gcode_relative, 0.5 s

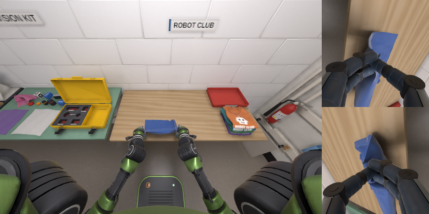R 436 -122 149, 53 8 -85, -85 13 -51, 0, tips 0 -7 145, 12 -2 146, -12 2 147. L 430 124 146, 53 -5 -84, 84 18 52, 0, tips 0 4 144, 12 -5 146, -12 -7 146. Base. Head 0 52. Camera 106 0 856, 62 0 -79, 0 -100 0

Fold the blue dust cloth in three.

T1 G91 G1 X-11.7 Y0.0 Z-11.9
T2 G91 G1 X-11.9 Y0.0 Z-11.1
